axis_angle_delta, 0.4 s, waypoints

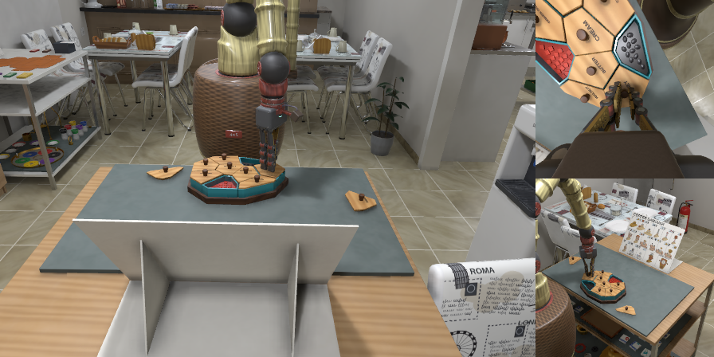R 476 150 86, 0 0 -100, -87 49 0, 13. Base. Camera 1496 195 599, -87 -4 -48, -7 100 3

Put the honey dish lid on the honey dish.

position: 0.0 0.0 -0.4; gripper: 2.4
base: 0.0 0.0 0.0
